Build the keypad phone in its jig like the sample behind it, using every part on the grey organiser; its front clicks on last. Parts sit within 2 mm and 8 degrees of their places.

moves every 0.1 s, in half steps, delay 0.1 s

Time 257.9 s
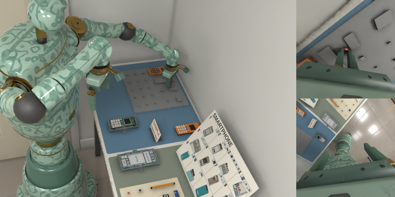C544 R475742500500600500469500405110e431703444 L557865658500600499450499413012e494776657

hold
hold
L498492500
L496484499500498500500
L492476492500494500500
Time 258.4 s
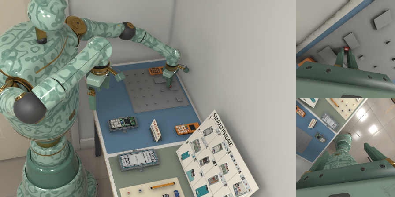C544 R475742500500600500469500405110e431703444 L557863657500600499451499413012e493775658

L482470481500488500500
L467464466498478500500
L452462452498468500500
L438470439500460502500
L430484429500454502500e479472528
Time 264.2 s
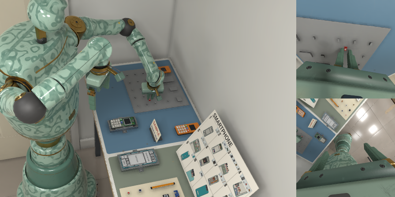C544 R475742500500600500469500405110e431703444 L530862626495596528401499485012e494772659

L499512504
L500508502
hold
hold
L498500500500500500495
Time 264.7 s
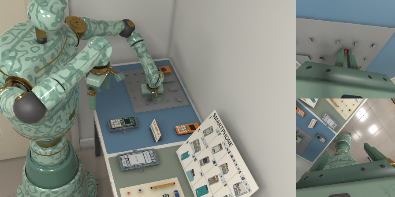C544 R475742500500600500469500405110e431703444 L530864627495596528401499485012e493772659

hold
hold
hold
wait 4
L500492500
L500484500500502498500
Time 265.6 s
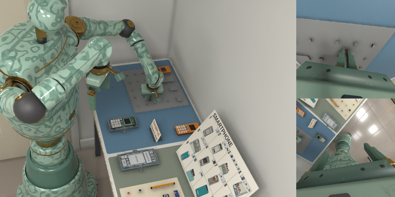C544 R475742500500600500469500405110e431703444 L530864627495596528401499486007e493772659

L497476493500512498500
L493470486498524500500
L487464476497544497500
L483462465495566497500
L480470454490584498500
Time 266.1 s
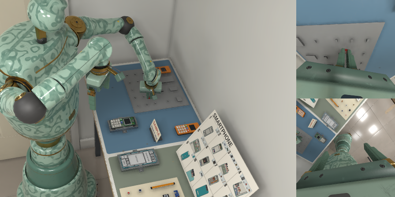C544 R475742500500600500469500405110e431703444 L528856623505596526401501512007e491768663

L476484445488594499500
L471494440490598500500
L469498439489600502500e491494512
L468500441488600506500e496492507
L466500443488600506500
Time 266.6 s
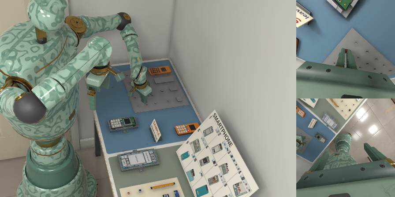C544 R475742500500600500469500405110e431703444 L519853606518598500458508591007e488767667

L464500444490598508500
L462500444493600511500
L462500444495600511500
L463500446497600512500
L462500450499600512500
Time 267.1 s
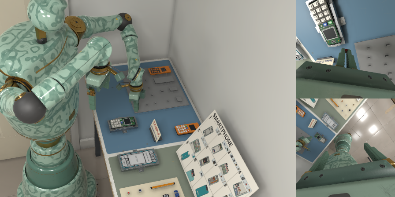C544 R475742500500600500469500405110e431703445 L510853592502599484541514590007e492768662

L463498455499594512500
L468498462502580511500
L476500472503562507500
L486504482501540504500
L492508490502522502500
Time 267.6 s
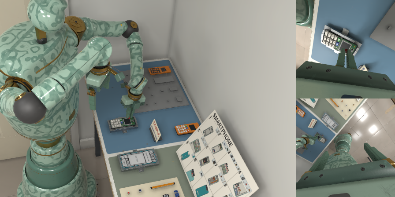C544 R475742500500600500469500405110e431703445 L502853581483598491590520539007e499771651

L495508497502512500500
L498506500
hold
L498500500500500500500
hold
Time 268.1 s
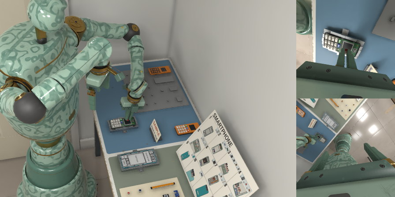C544 R475742500500600500469500405110e431703444 L501855580481598493593520532007e500772650

hold
L500498500
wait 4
L493500494
L486502489500498500500
L478504481500496500500e507502485
L474506478500496500500
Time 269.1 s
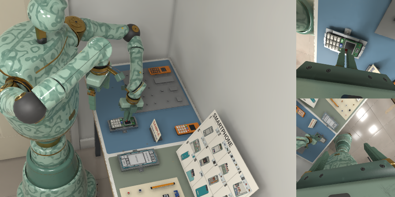C544 R475742500500600500469500405110e431703444 L498856578481598493592520533007e500773648

L480506481
L488506489500498500500
L493504494
hold
L498504500
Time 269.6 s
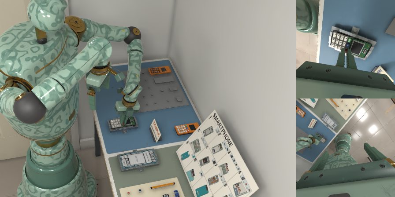C544 R475742500500600500469500405110e431703445 L495857575481598493592520535007e501774645

L498510500
L498510500
L500506502
hold
L500500500
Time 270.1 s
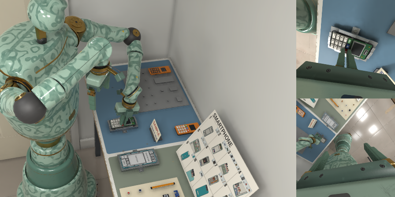C544 R475742500500600500469500405110e431703444 L495859575481598493592520535007e501775645

L500500500
L502500500
L502500500501500496500
L502500500502502490500
L500500500504504484500
L500500500506506483500
L498500498506506485500
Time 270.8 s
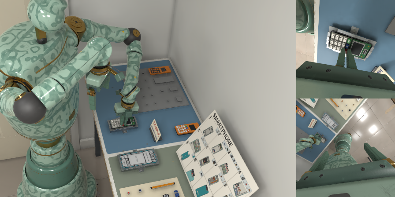C544 R475742500500600500469500405110e431703444 L495859575490599495594511533007e501775644

L498500498502504490500
hold
L500500500
hold
L500500498500500498505
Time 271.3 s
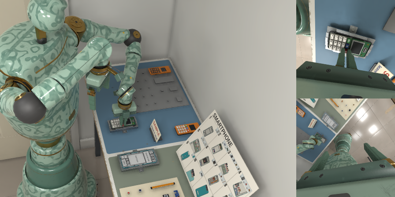C544 R475742500500600500469500405110e431703445 L495859575496600497595505531009e502776643

hold
hold
hold
L500492502
L500484502
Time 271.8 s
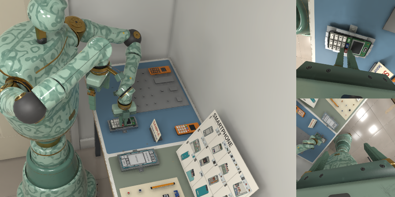C544 R475742500500600500469500405110e431703444 L495859575496600497595504531012e502776643

L496476507
L490472516
L485480531502498498500
L480490543503500497512
L478496544503500497500
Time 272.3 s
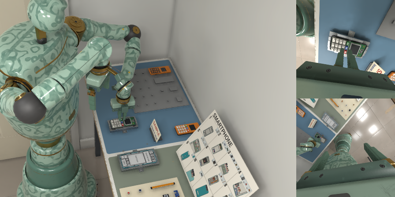C544 R475742500500600500469500405110e431703444 L492854581498600498595503531014e500772649

L481498539
L488500526502500498500
L493500515
L496502507
L499504504
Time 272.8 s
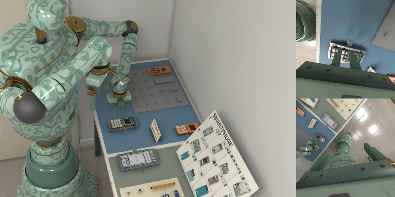C544 R475742500500600500469500405110e431703444 L489854588499600500595501532024e497771654

L500502502
hold
hold
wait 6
L504498509500488500500
L510496521500472500540
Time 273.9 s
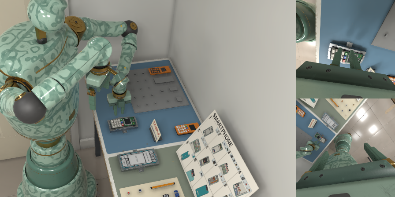C544 R475742500500600500469500405110e431703445 L490854589499600500594501535024e496771655

L518496537500452500540
L527498551500434500540
L534500565500416500514
L540500575500402498500
L542498577500398498500
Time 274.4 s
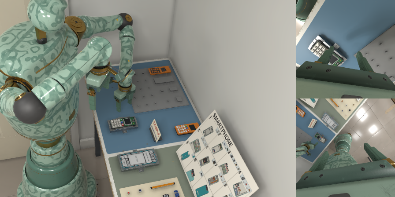C544 R475742500500600500469500405110e431703444 L499853606500600500541500591071e487766668

L542498577500398498500
L541500579500398500500
L543500580500398500500
L542500577502398500500
L542498577502398500500
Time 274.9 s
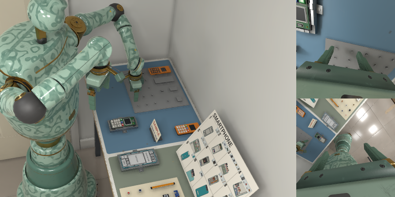C544 R475742500500600500469500405110e431703444 L510853625500600500454500589071e477761677

L539498579500398498500
L540500577500398498500
L540500577502400500500
L542498577502400500500
L541498579500398500500
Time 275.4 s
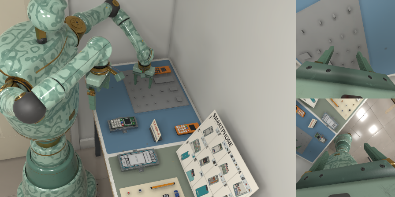C544 R475742500500600500469500405110e431703444 L523853649499600500400499500071e473758681

L542498577500398498500
L542500577500398498500e509496496
L540500577500398500500
L542496577500398500500
L540498577502398500500
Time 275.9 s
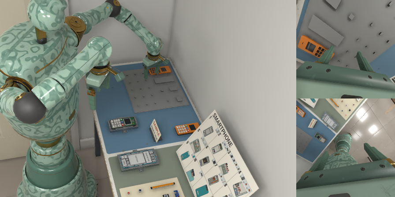C544 R475742500500600500469500405110e431703444 L534853669499600499438498421071e475758679

L540500575502400500500
L539500573500404498500
L533502561500420498500
L524508547502438498500
L515512532502458498500
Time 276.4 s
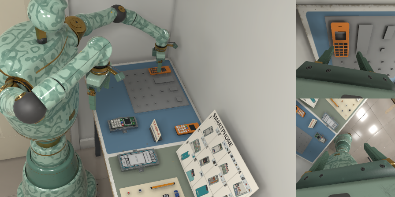C544 R475742500500600500469500405110e431703444 L543854686499600498516498401071e482764673

L510510519500478498500
L504508509500490500500
L501506504502496500500
hold
hold
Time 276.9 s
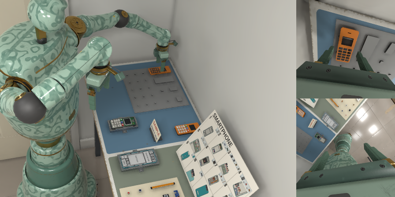C544 R475742500500600500469500405110e431703445 L545857689500600498528499404071e485766670

hold
hold
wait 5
L500508500500500500490
L500518500
L500524498
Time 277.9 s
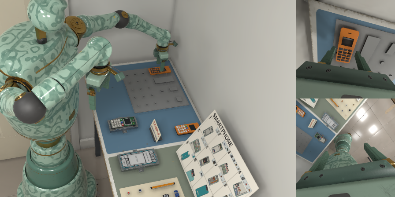C544 R475742500500600500469500405110e431703445 L545859689500600498528499404061e486768669

L500522498
L500518500
L500512500
L500508500
hold
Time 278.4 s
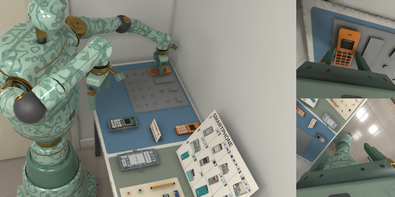C544 R475742500500600500469500405110e431703445 L545864689500600499528499404061e487772666

hold
L498500500500500500484
hold
hold
hold
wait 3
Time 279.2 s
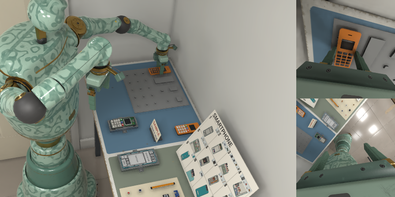C544 R475742500500600500469500405110e431703444 L545864689500600499528499404056e487772666

hold
L500492500
L498484498
L492476488e486464525
L484470472e477454536
L470464450498500500500e459446546
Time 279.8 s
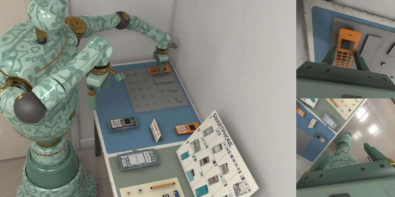C544 R475742500500600500469500405110e431703445 L543859686500600499528499404056e484765671

L457462427
L446476405
L439490392
L437498389
L438500387
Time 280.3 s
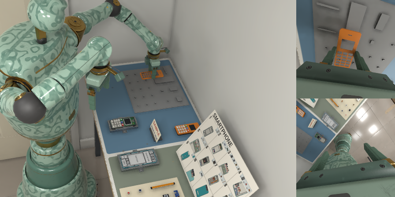C544 R475742500500600500469500405110e431703445 L529853660500600499528499404056e473756681

L436500387500498502500
L436500387
L436500387
L438500387
L438500387e539514474
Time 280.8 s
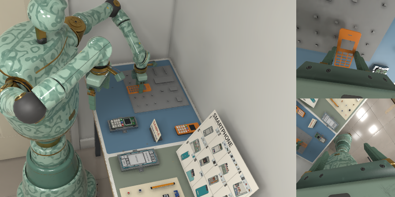C544 R475742500500600500469500405110e431703445 L509853626500600500528500404056e476759679

L437500389e550518462
L439500390e554526453
L440500396e556530445
L448500412
L462500432
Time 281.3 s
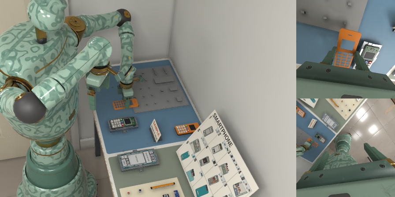C544 R475742500500600500469500405110e431703445 L495853601499600500528500404056e490766665

L475502455
L485504476
L492506488
L497504495
L498502498
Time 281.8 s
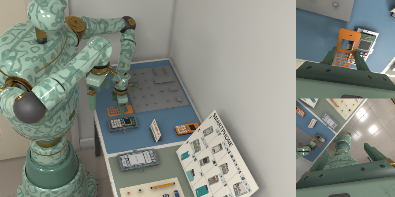C544 R475742500500600500469500405110e431703445 L491855594499600500528500404056e494769659

hold
hold
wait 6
L502500492
L506500481
L512502466
